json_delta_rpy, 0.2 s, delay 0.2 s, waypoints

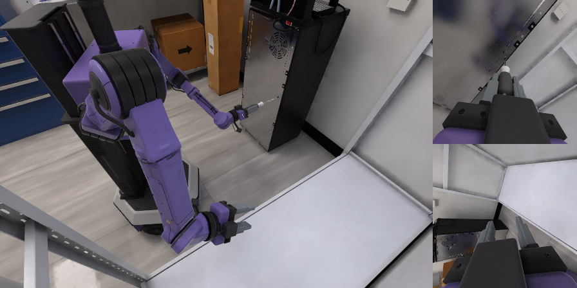R 440 -445 720, 81 31 -50, -21 -64 -74, 47. L 598 242 547, 89 46 0, 41 -78 47, 29. Base. Camera 354 -671 1312, 2 65 -76, 100 -6 -3

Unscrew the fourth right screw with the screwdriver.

{"right": {"position": {"x": 0.0, "y": 0.0, "z": 0.1}, "rotation": {"roll": -0.2, "pitch": 0.3, "yaw": 0.0}}, "left": {"position": {"x": 1.3, "y": 0.8, "z": 0.8}, "rotation": {"roll": 49.3, "pitch": 20.8, "yaw": 9.7}, "grip": 0.21}, "base": {"forward": 0.0, "left": 0.1, "turn_left": 0.0}}
